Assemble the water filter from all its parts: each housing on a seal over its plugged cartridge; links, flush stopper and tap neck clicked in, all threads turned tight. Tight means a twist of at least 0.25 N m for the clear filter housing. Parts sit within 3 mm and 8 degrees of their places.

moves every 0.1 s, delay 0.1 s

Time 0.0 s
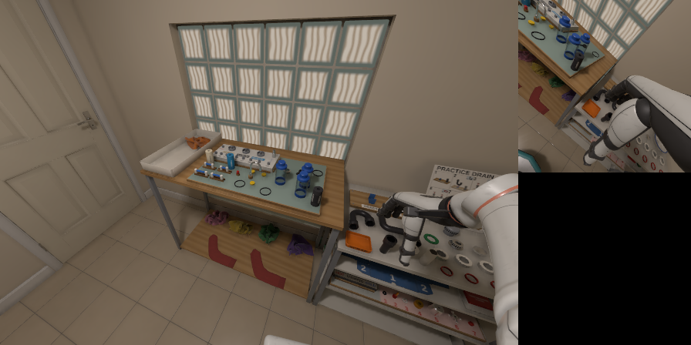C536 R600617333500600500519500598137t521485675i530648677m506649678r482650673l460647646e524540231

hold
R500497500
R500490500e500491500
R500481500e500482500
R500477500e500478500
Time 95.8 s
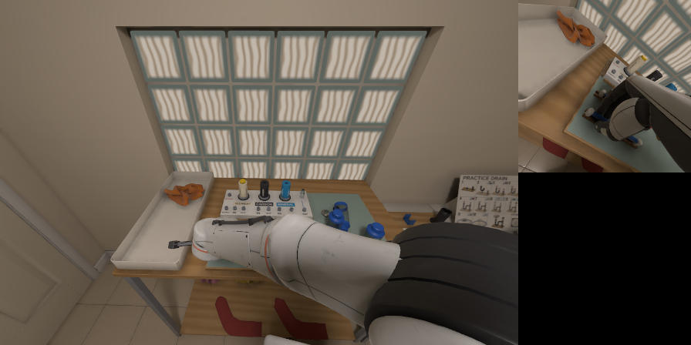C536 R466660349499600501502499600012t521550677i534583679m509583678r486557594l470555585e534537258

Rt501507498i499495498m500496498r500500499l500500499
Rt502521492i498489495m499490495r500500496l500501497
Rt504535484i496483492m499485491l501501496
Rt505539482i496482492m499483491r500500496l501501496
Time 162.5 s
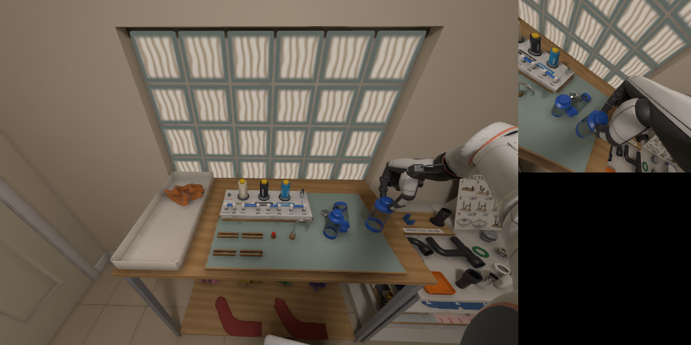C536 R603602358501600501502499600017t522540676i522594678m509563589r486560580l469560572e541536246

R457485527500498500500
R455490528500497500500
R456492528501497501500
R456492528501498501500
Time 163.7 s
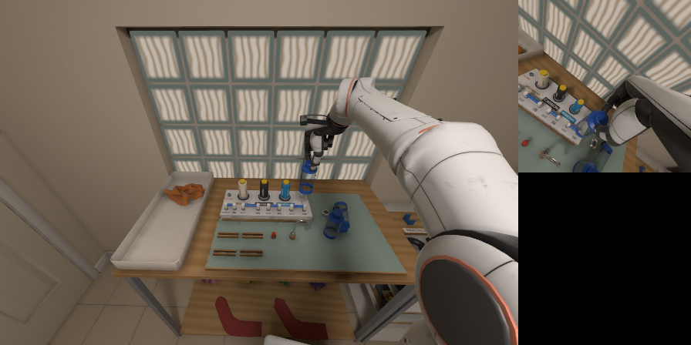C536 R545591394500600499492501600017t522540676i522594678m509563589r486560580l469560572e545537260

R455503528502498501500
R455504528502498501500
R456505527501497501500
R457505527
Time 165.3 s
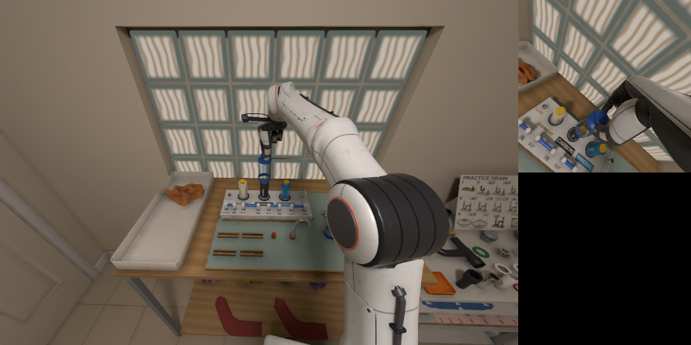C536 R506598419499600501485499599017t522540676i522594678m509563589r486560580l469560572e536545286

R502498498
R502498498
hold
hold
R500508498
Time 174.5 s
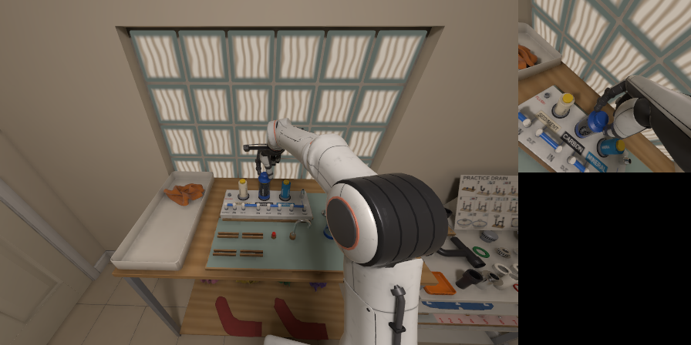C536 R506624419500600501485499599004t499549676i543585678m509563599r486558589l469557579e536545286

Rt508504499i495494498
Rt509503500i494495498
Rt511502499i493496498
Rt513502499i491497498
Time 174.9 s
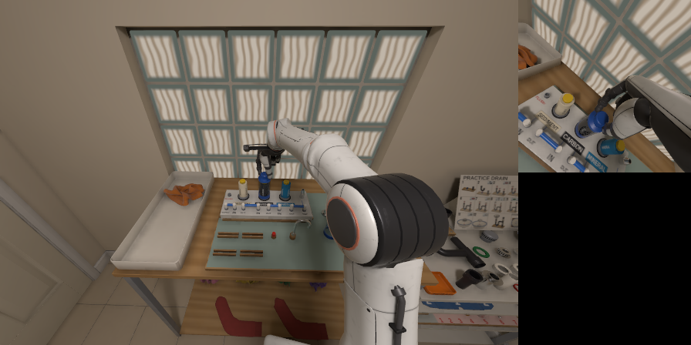C536 R506624419499600501485499599005t502548676i540586678m509563599r486558589l469557579e536545286

Rt514503498i490496497
Rt515505498i490495497
Rt513507498i491493498
Rt512508498i494492498
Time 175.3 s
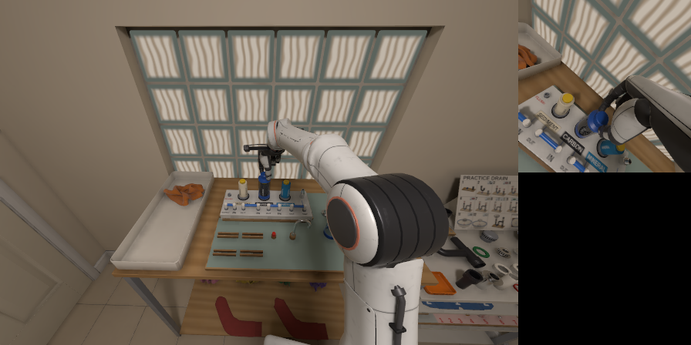C536 R506624419499600501485499599015t512541676i529593678m509563599r486558589l469557579e536545286

Rt506499500i496501500
Rt503497500i498503500
Rt502496500i500504500
Rt496497500i504503500
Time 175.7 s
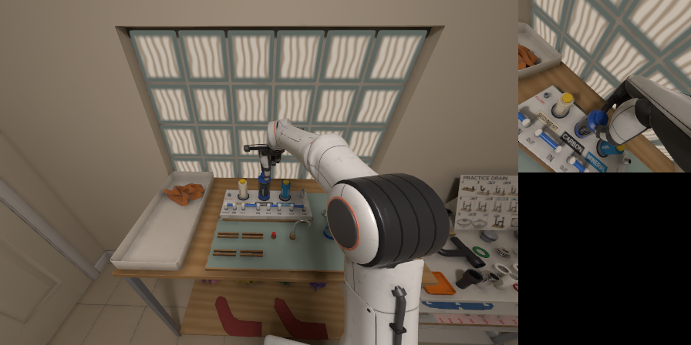C536 R506624419499600501485499599020t520539677i522595678m509563599r486558589l469557579e536545286

R501500499t487501500i512499500
Rt480507500i518494500
Rt481511500i518490500
Rt490511499i511490499
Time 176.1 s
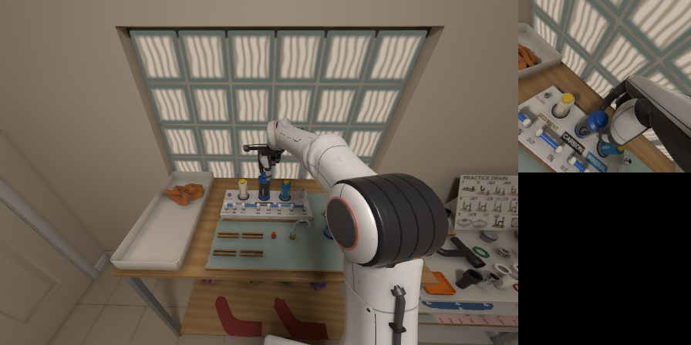C536 R506624419499600501485499599020t509538677i534596678m509563599r486558589l469557579e536545286

Rt500510499i502490499
Rt506510499i495490498
Rt508509499i494491498
Rt508505500i495494498
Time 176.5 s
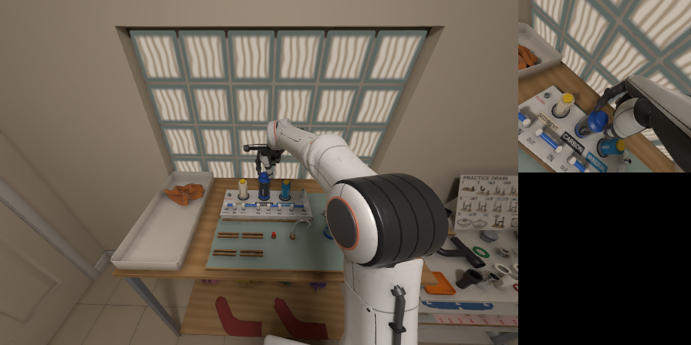C536 R506624419499600501485499599003t500550676i543584678m509563599r486558589l469557579e536545286

Rt509503500i495496498
Rt511502499i493497498
Rt512502499i491497498
Rt513503499i490497498
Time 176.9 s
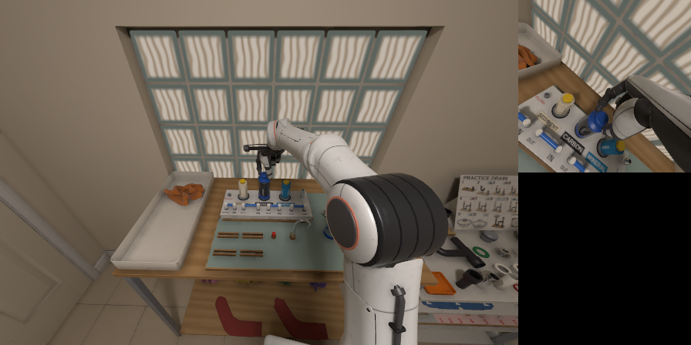C536 R506624419500600501485499599007t503547676i539587678m509563599r486558589l469557579e536545286

Rt514504499i490496498
Rt514506498i491494498
Rt512507498i492493498
Rt510509498
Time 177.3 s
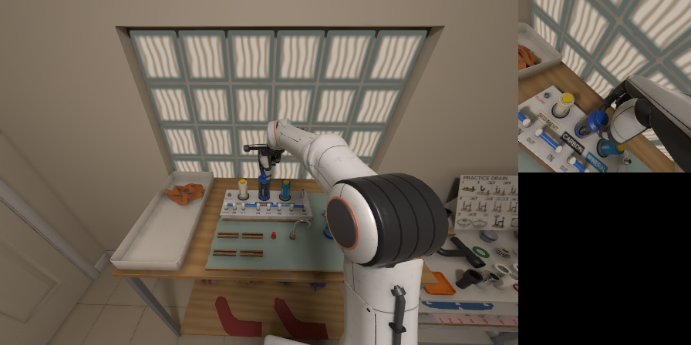C536 R506624419499600501485499599016t514541677i527593678m509563599r486558589l469557579e536545286

Rt504498500i497502500
Rt502496499i499505500
Rt499496499i502504500
Rt491499500i509501500
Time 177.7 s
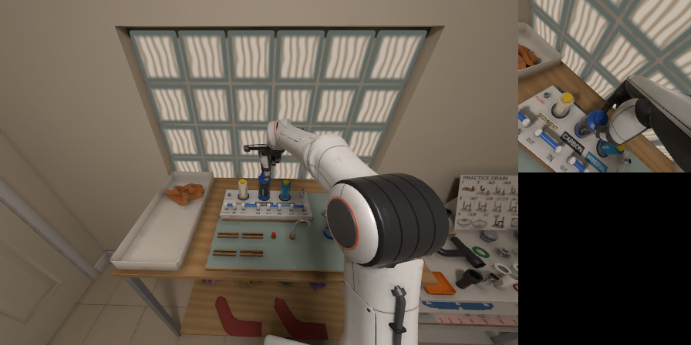C536 R506624419499600501485499599020t521538677i522596678m509563599r486558589l469557579e536545286

Rt483504500i517496500
Rt479510500i519491500
Rt486511500i514490500
Rt495511500i504490499
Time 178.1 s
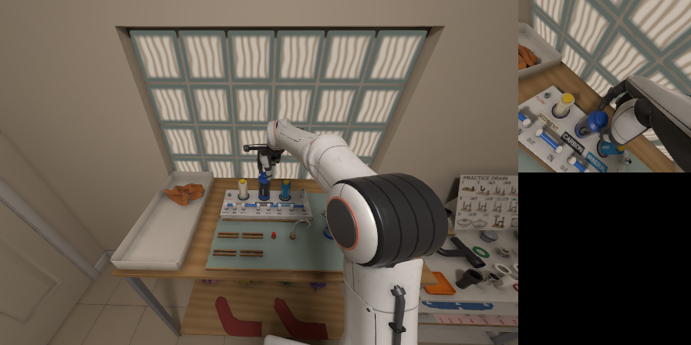C536 R506624419499600501485499599018t505540676i538594678m509563599r486558589l469557579e536545286

Rt504510499i497490498
Rt507510499i494490498
Rt508505500i495494499
Rt508503500i495495498
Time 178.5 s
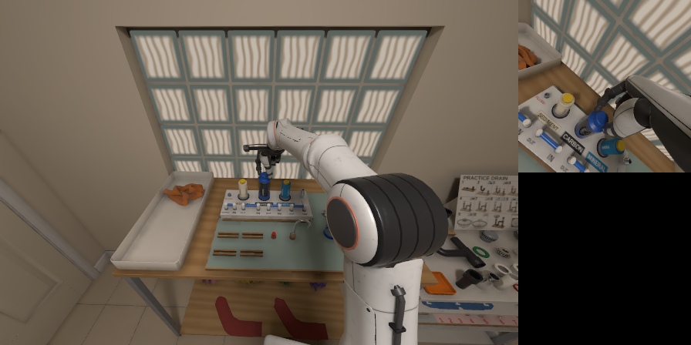C536 R506624419499600501485499599002t501551676i542585678m509563599r486558589l469557579e536545286

Rt510502500i494496498
Rt511502499i492496497
Rt513502499i491496498
Rt514503498i490495497
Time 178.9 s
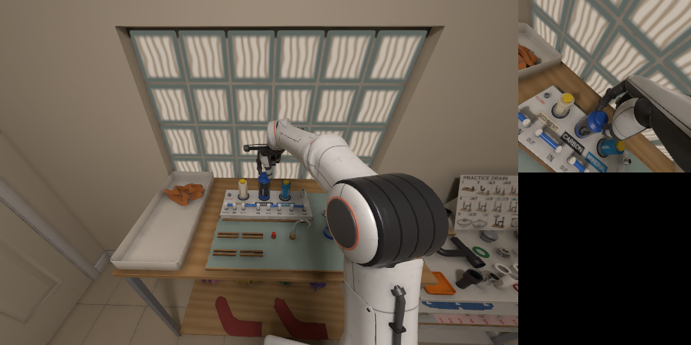C536 R506624419499600501485499599008t504546676i538588678m509563599r486558589l469557579e536545286

Rt514505498i490494498
Rt513507498i491493498
Rt511508498i494492498
Rt505499500i496501500
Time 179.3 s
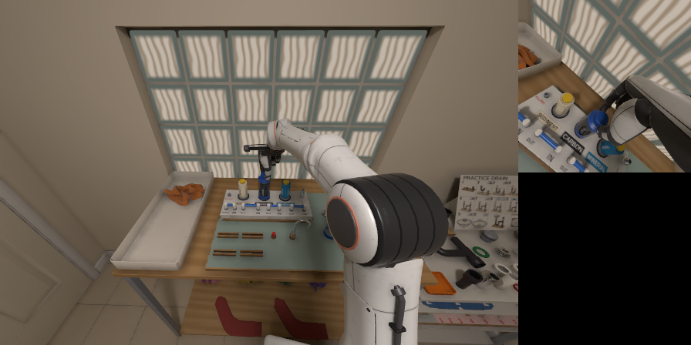C536 R506624419499600501485499599017t516540676i525593678m509563599r486558589l469557579e536545286

Rt503496500i499504500
Ri500505500
Rt495498500i506503500
R501500499t486502500i514498500
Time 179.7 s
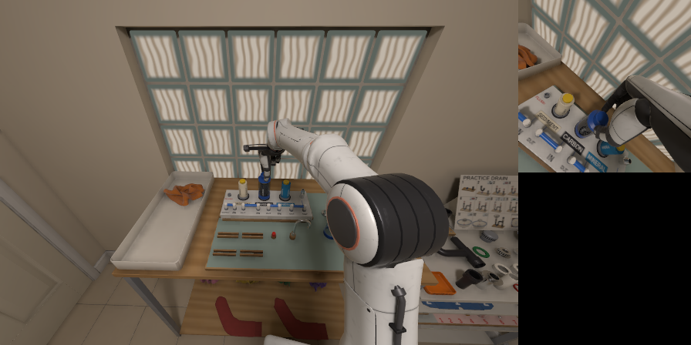C536 R506624419499600501485499599022t521537677i522597678m509563599r486558589l469557579e536545286

Rt479508500i519492500
Rt481511499i517490499
Rt491511499i508490499
Rt502510499i500491498
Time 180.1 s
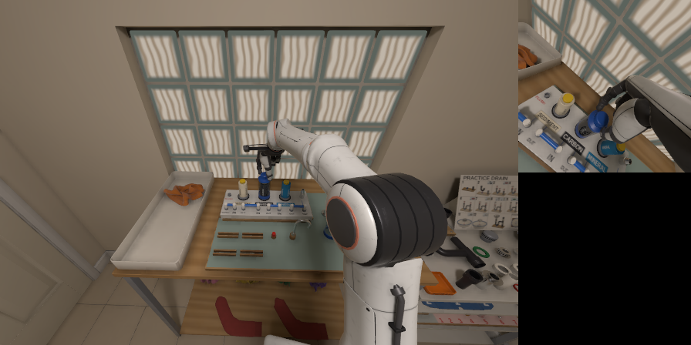C536 R506624419499600501485499599014t501542677i541591678m509563599r486558589l469557579e536545286

Rt508510500i495490499
Rt509506500i495493499
Rt508505500i495494499
R501499498t509504500i494496498
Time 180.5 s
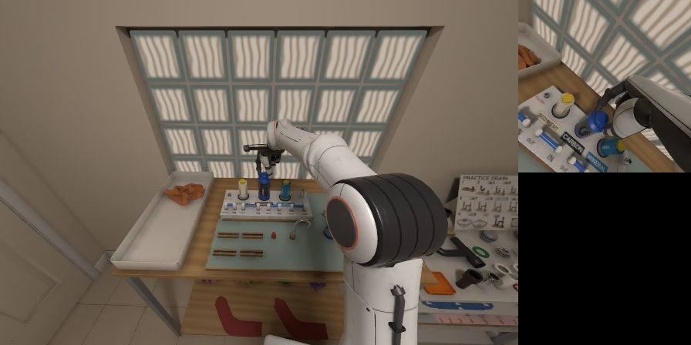C536 R506624419499600501485499599003t501550676i542584678m509563599r486558589l469557579e536545286

Rt511503500i493497498
Rt513502499i491497498
Rt514503498i490496497
Rt515504498i490495498
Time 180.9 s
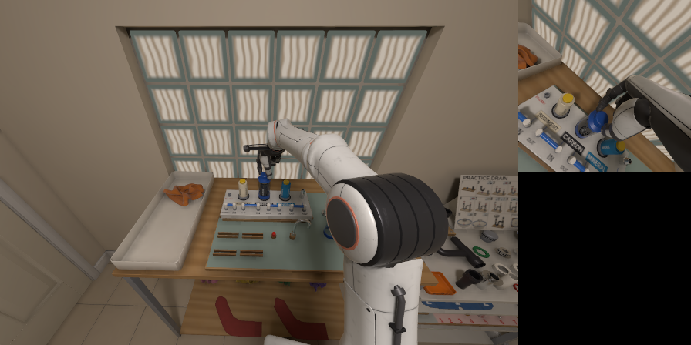C536 R506624419499600501485499599010t505545677i536589678m509563599r486558589l469557579e536545286

Rt514506498i491494498
Rt512508498i493492498
Rt506500500i495500500
Rt504497500i498503500
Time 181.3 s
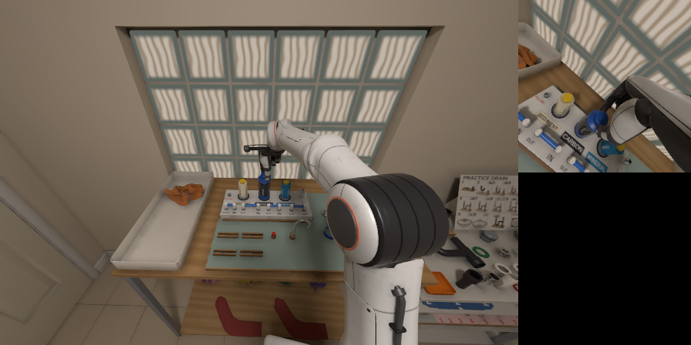C536 R506624419499600501485499599017t518540677i524594678m509563599r486558589l469557579e536545286

Rt502496500i499504500
Rt498497499i503503499
Rt489500499i511500499
Rt481505500i518495500
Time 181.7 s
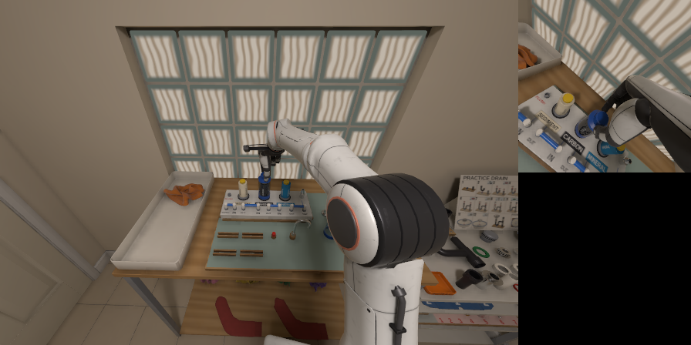C536 R506624419499600501485499599023t521537677i522597678m509563599r486558589l469557579e536545286

Rt480510500i519490500
R501499499t487511500i512490500
Rt497511499i502490499
Rt505510500i496490499
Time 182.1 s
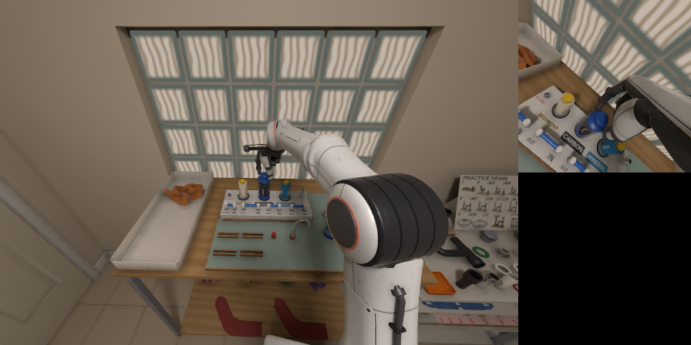C536 R506624419499600501485499599010t499544676i544589678m509563599r486558589l469557579e536545286

Rt508509499i494491498
Rt508505500i495494498
Rt509504500i495495498
Rt510502500i493496498
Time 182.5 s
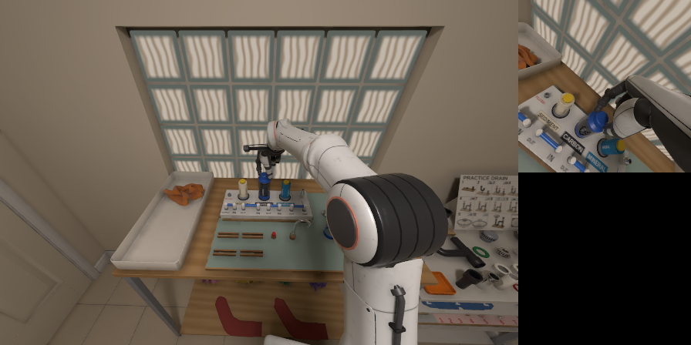C536 R506624419499600501485499599003t501550676i542585678m509563599r486558589l469557579e536545286

Rt512502499i492497498
Rt513502499i490497498
Rt514504498i490496497
Rt514505498i490494498
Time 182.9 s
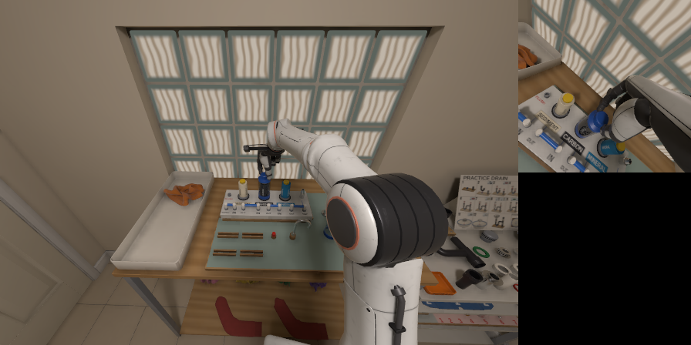C536 R506624419499600501485499599010t506545676i536589678m509563599r486558589l469557579e536545286

Rt513507498i492493498
Rt511508498i495492498
Rt505499500i497501500
Rt503496500i499504500
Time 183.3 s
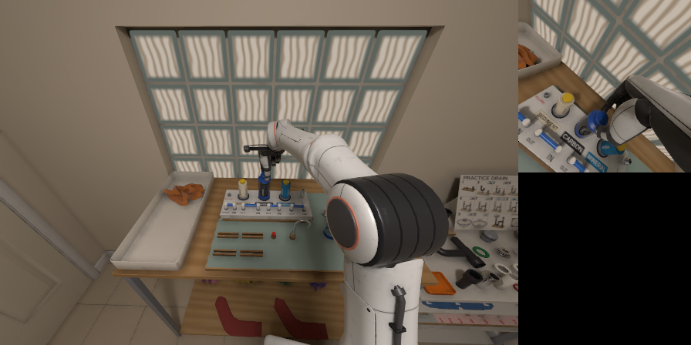C536 R506624419499600501485499599017t519540677i523594678m509563599r486558589l469557579e536545286

Rt500496500i501504500
Rt493498500i508502500
R501500499t484503500i516497500
Rt479509500i519492500
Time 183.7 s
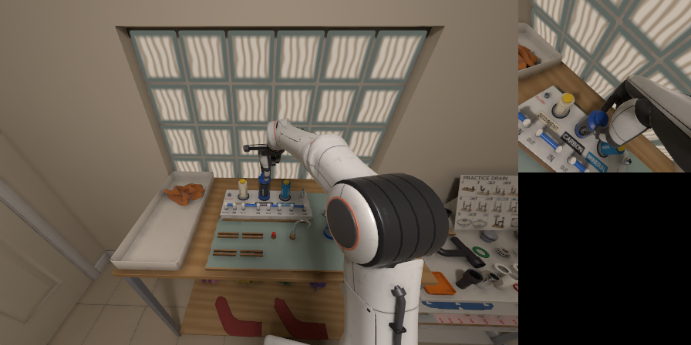C536 R506624419499600501485499599023t519536677i524598678m509563599r486558589l469557579e536545286

Rt484511499i515490499
Rt493511499i506490499
Rt503510499i498490498
Rt507510500i494490499
